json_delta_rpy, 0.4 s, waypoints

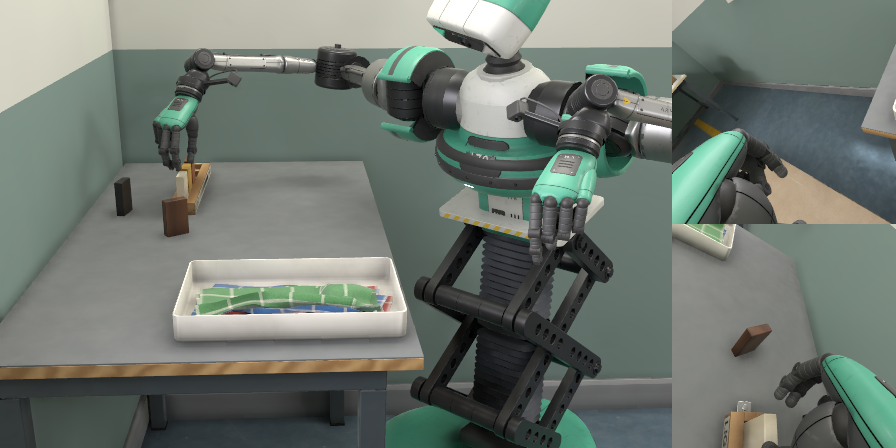R 390 -592 915, -1 0 -100, 96 29 -1, 42, tips 15 18 124, 24 75 125, 7 75 125, -10 40 66, -22 39 59. L 443 290 955, 1 -1 -100, -98 -19 0, 30, tips 15 -16 124, 15 -78 126, 6 -44 74, -10 -40 66, -21 -39 59. Base. Camera 1413 765 1352, -70 -63 -33, -67 75 0

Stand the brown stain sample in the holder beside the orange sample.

{"right": {"position": {"x": 37.8, "y": 41.2, "z": 0.1}, "rotation": {"roll": 0.4, "pitch": 0.1, "yaw": 25.8}, "thumb": {"thumb_x": 0.1, "thumb_y": 0.1, "thumb_z": 0.0}, "index": {"index_x": 0.0, "index_y": -0.7, "index_z": -0.1}, "middle": {"middle_x": 0.0, "middle_y": 0.1, "middle_z": 0.0}, "ring": {"ring_x": 0.0, "ring_y": 0.0, "ring_z": -0.1}, "little": {"little_x": 0.2, "little_y": -0.2, "little_z": 0.1}}, "left": {"position": {"x": 0.2, "y": 0.0, "z": -0.1}, "thumb": {"thumb_x": 0.0, "thumb_y": 0.2, "thumb_z": 0.5}, "middle": {"middle_x": 0.1, "middle_y": 0.0, "middle_z": 0.4}, "ring": {"ring_x": -0.1, "ring_y": 0.0, "ring_z": -0.5}, "little": {"little_x": 0.3, "little_y": 0.0, "little_z": 0.0}}}
